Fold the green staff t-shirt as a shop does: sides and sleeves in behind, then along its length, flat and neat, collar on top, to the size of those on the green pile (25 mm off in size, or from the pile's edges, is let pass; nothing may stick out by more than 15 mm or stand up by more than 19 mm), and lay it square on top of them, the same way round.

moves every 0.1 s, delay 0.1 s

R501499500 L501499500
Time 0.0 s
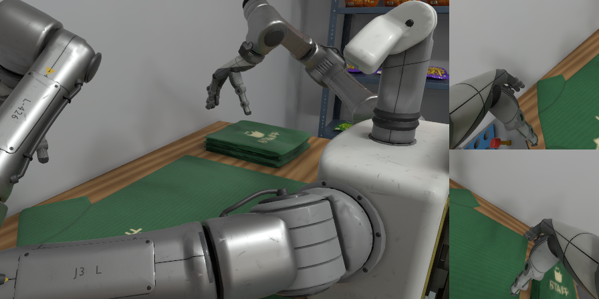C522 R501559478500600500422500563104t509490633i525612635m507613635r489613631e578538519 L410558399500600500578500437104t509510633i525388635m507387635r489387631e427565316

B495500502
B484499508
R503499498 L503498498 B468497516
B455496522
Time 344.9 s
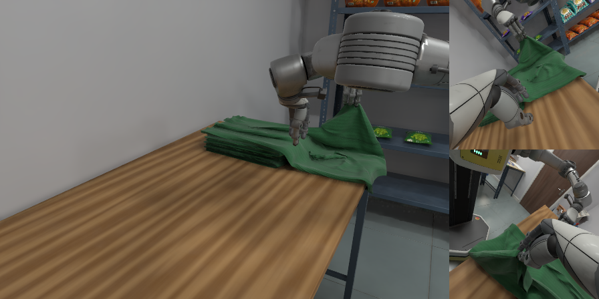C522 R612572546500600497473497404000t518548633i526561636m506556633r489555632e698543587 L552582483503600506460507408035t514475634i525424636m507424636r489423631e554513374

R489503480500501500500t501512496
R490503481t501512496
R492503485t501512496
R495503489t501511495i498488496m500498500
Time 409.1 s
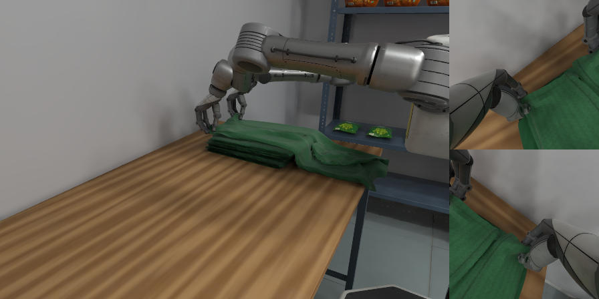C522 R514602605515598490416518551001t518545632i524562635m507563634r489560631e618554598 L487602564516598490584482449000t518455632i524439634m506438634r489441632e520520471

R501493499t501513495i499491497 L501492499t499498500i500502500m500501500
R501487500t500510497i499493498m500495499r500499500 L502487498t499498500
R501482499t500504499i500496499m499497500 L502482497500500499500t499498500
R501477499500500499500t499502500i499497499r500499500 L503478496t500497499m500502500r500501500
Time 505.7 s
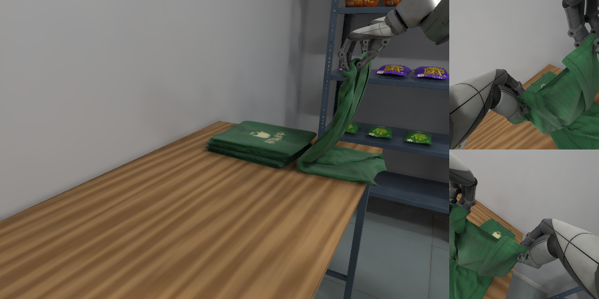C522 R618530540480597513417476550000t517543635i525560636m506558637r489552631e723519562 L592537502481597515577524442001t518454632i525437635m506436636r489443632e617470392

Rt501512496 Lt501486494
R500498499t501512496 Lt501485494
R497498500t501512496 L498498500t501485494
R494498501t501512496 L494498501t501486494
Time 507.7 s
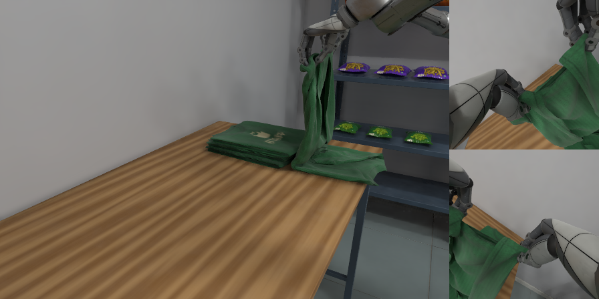C522 R588527550483598511416480550000t517544635i525559636m507558637r489552631e702512548 L564534511483598513578521441001t518454632i525437635m506436636r489443632e618475403

R501499499500500501500t501512496i498493497 Lt501486494
R502499499t501512496 Lt501485494
Rt501512496i499492497 Lt501485494
Rt501512496 Lt501486494
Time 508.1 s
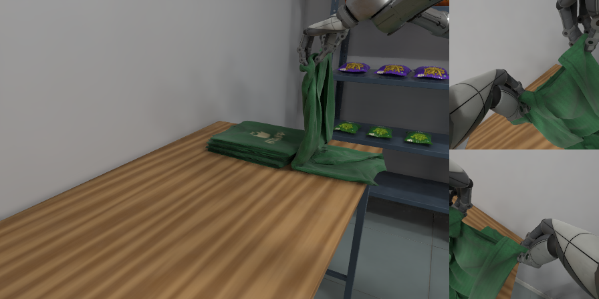C522 R588527550482598511416479550000t517543635i525560636m507558637r489552631e702512548 L564534511483598513578521441001t518454632i525437635m506436636r489443632e618475403

Rt501512496 Lt501486494
Rt501512496 Lt501486494
Rt501512496 Lt501485494
Rt501512496 Lt501485494
Rt501512496 Lt501486494
Rt501512496 Lt501486494 B503500500
Rt501512496 Lt501486494 B509499500
Rt501512496 Lt501485494 B516498500
Rt501512496 Lt501485494 B523497500
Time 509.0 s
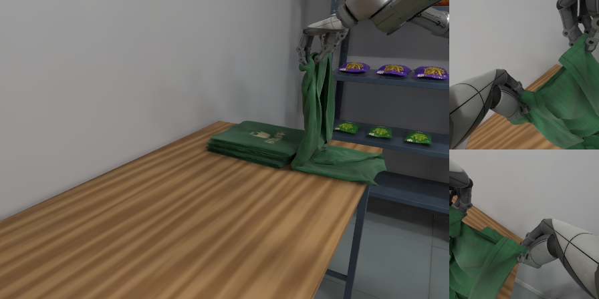C522 R587526551482598511416479550000t517543635i526560636m507558637r489552631e700512549 L563533511483598513578522441001t518454632i525437635m506436636r489443632e617475404

Rt501512496 Lt501486494 B528497500
Rt501512496 Lt501486494 B534497500
Rt501512496 Lt501486494 B538496500
Rt501512496 Lt501485494 B542495500
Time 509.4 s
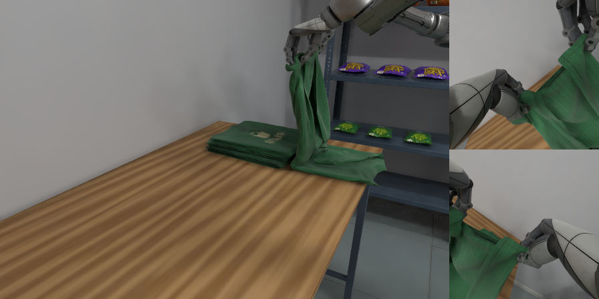C522 R577527558482598511416479550000t517543635i526560636m507558637r489552631e691512555 L554534519483598513578521441001t518454632i525437635m506436636r489443632e608475411

Rt501512496 Lt501486494 B545495501
Rt501512496 Lt501486494 B548495501
Rt501512496 Lt501486494 B548495500
Rt501512496 Lt501485494 B548495500
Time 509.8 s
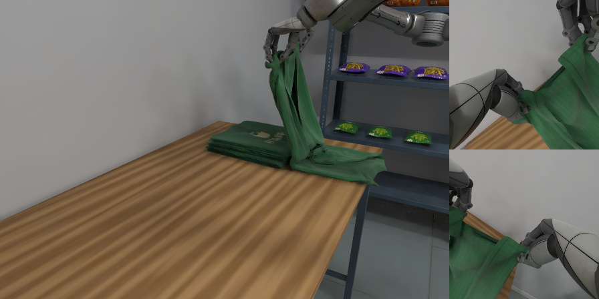C522 R562527569482598511416479550000t517543635i526560636m507558637r489552631e676512567 L539534530483598513578521441001t518454632i525437635m506436636r489443632e593475422

Rt501512496 Lt501485494 B547495500
Rt501512496 L502497498500500500500t501486494 B545495500
Rt501512496 Lt501486494 B542495500
Rt501512496 L502498499t501485494 B539496500
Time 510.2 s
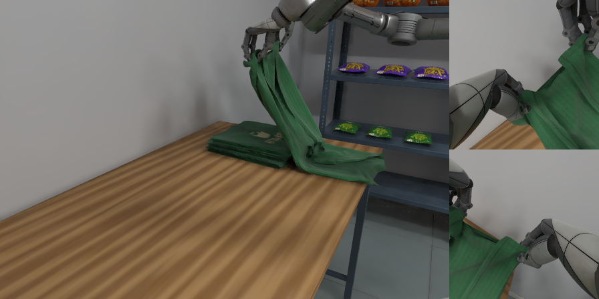C522 R547527581482598511416479550000t517543635i526560636m507558637r489552631e661512579 L523534542483598513578521441001t518454632i525437635m506436636r489443632e578475434

Rt501512496 Lt501485494 B534497500
Rt501512496 Lt501485494 B528497500
Rt501512496 Lt501485494 B522497501
Rt501512496 Lt501485494 B515498501
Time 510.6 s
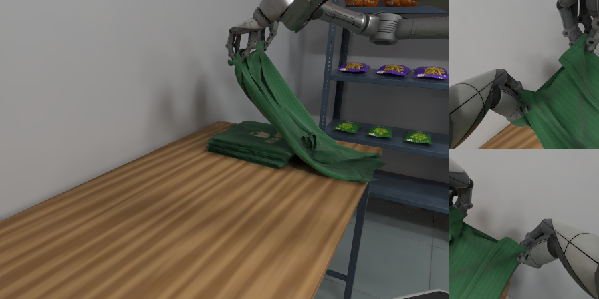C522 R535527590482598511416479550000t517543635i526560636m507558637r489552631e649512588 L511534551483598512578521441001t518454632i525437635m506436636r489443632e566475443

Rt501512496 Lt501485494 B508499500
Rt501512496 Lt501485494
Rt501512496 Lt501485494
Rt501512496 Lt501485494
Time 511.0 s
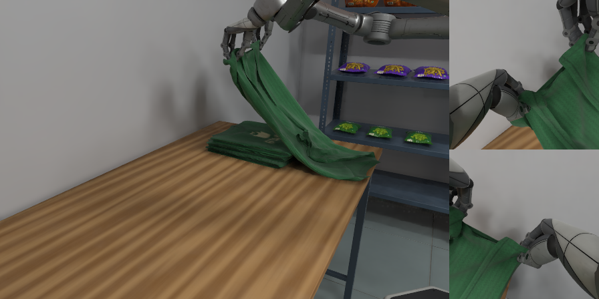C522 R532527592482598511416479550000t517543635i526560636m507558637r489552631e646512590 L508534553483598513578521441001t518454632i525437635m506436636r489443632e563475445

Rt501512496 Lt501485494
Rt501512496 Lt501485494
Rt501512496 Lt501485494
Rt501512496 Lt501485494
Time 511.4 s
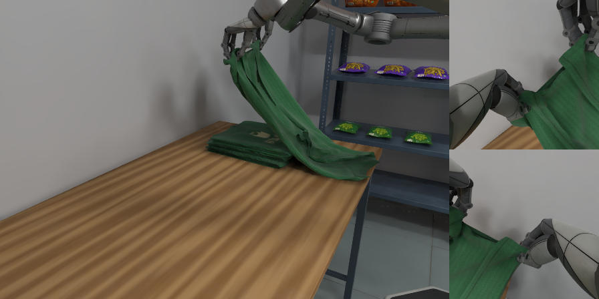C522 R532527592482598511416479550000t517543635i526560636m507558637r489552631e646512590 L508534553483598513578521441001t518454632i525437635m506436636r489443632e563475446

Rt501512496 Lt501485494
Rt501512496 Lt501485494
Rt501512496 Lt501485494
Rt501512496 Lt501485494
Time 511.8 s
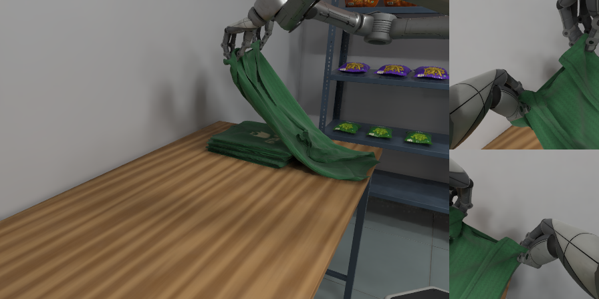C522 R532527592482598511416479550000t517543635i526560636m507558637r489552631e646512590 L508534553483598513578521441001t518454632i525437635m506436636r489443632e563475445

R499499500t501512496 L500500500t501485494
R497500501501500501500t501512496 L499500501501500501500t501485494
R495500503501500502500t501512496 L496500502502500502500t501485494
R493501505502500503500t501512496 L494500502502500503500t501485494
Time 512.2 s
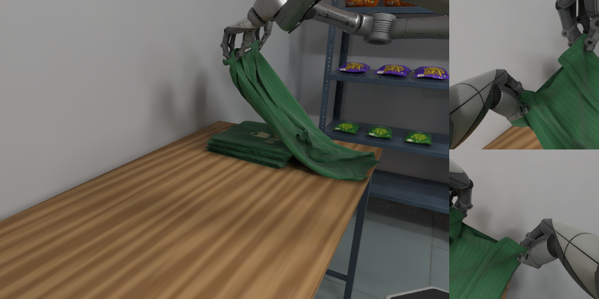C522 R530527593481598511416478550000t517543635i526559636m507558637r489552631e645512590 L507534553482598513578522441001t518454632i525437635m506436636r489443632e563476446

R490501506502500503500t501512496 L493500504502500503500t501485494
R488502507502500504500t501512496 L492500505503500503500t501485494
R487501507502500505500t501512496 L490501505503500504500t501485494
R488502507503500505500t501513496 L490501505503500505500t501485494
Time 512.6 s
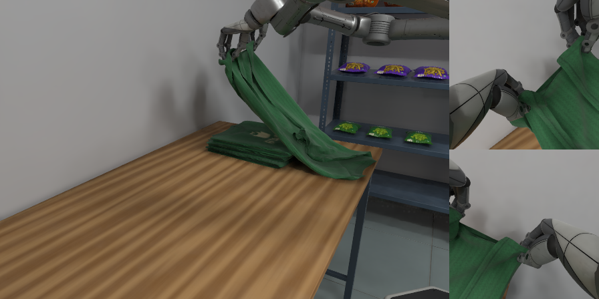C522 R525528596477596514417473549000t517543635i526559636m507558637r489552631e644513588 L503535556479596517577527442001t518454632i525437635m506436636r489443632e562478447

R488501507503500505500t501512496 L490500506503500505500t501485494
R488501508503500505500t501512496 L490500506504500504500t501486494
R488500508503500505500t501512496 L490500506504500504500t501486494
R487500507503500505500t501512496 L489500505504500505500t501486494
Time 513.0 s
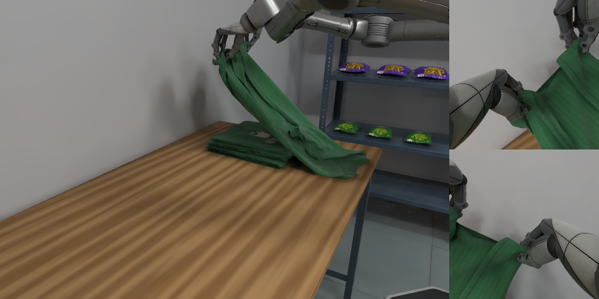C522 R519529599471594517419466548000t517543635i526560636m507558637r489552631e641515585 L498535559473594520575534444001t518454632i525437635m506436636r489443632e562483449

R487500507503500506500t501512496 L489499506504500505500t501486494
R488500507504500506500t501512496 L489500506504500505500t501486494e501515511
R488500507504500506500t502514495i498491497 L490499507504500505500t501486494e502514512
R488499508504500506500t501512496i498492497 L489499506504500506500t501486494
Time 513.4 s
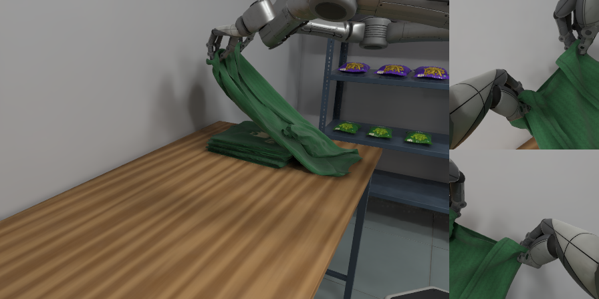C522 R513530603464591521422458546000t517543635i526560636m507558637r489552631e639516582 L493535562467591525573542445001t518454632i525437635m506436636r489443632e561488451

R488500508504500506500t501512496 L489499506504500506500t501486494
R488500507504501507500t502514495i498491497 L488499506505500506500t501486494
R489500506503501506500t501513496i499492497 L489499506505500506500t501486494
R491500505503500506500t501513496 L491500505504500505500t501486494
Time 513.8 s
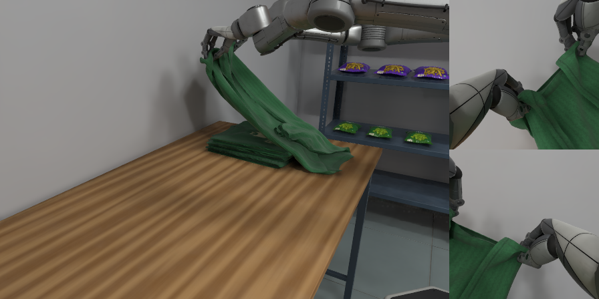C522 R507530607457586526426449544000t517543635i525560636m507558637r489552631e636517579 L487535565460586530569550448001t518453632i525437635m506436636r489443632e561494454

R494499504503500505500t501512496 L494499504503500504500t501486494
R497500502502500503500t501513496i498492497 L496498502502500503500t501486494
R499499501t501512496 L499498501t501486494
R501498500t501512496 L500499499501500501500t501486494
